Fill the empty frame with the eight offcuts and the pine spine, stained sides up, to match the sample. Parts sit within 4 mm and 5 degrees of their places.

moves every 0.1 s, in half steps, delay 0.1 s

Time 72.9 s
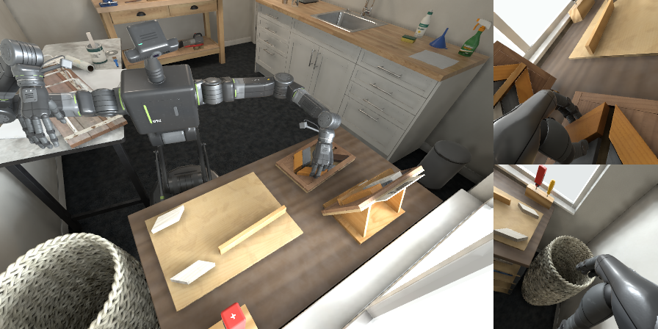C547 R356620395500600500526500403096t515488623i521606624m504606625r487607622l472604602e287619425 L577688418494600502513499599033t515478624i523430625m506430625r490457556l478458551e546637506

Lt500501500i500499500m500499500
L502498500t500501500i500498500m500498500
L502482500t500501500i500497500m500497500
L498464496500500500500t499502500i500497500m500497500
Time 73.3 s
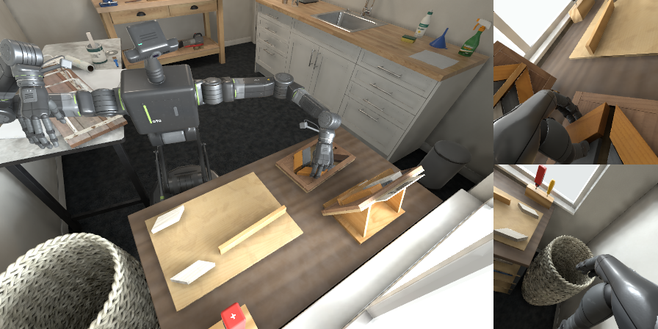C547 R356620395500600500526500403096t515488623i521606624m504606625r487607622l472604602e287619425 L577688418494600502513499599037t515481624i523429626m506429626r490457556l478458551e546637506

L483448485500496500500t500508500i500491500m500492500r500502502l500501501
L463444470500492500500t500508500i500491500m500491500r500502506l500502505
L440456449500488498500r500500505l500501504
L425474432500486498500t500502500r500501503l501502504
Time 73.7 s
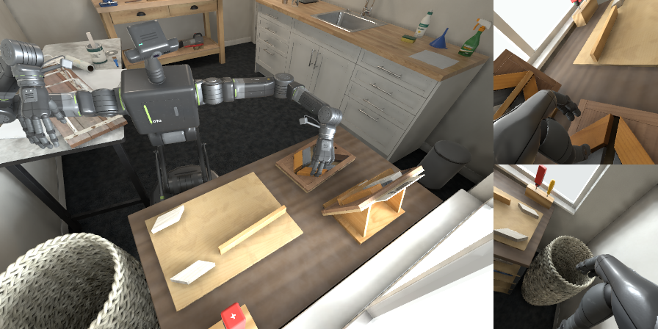C547 R356619395500600500526500403096t515488623i521606624m504606625r487607622l472604602e287618425 L575680415493600502510499599051t515487624i524421626m507421626r490459558l478460552e546636505

L416490424502484498500r500500502l501501504
L414496424500484500500r500500503l501501504
L413498426500484500500r500499503
L413498426500486498500r500500502e505482446
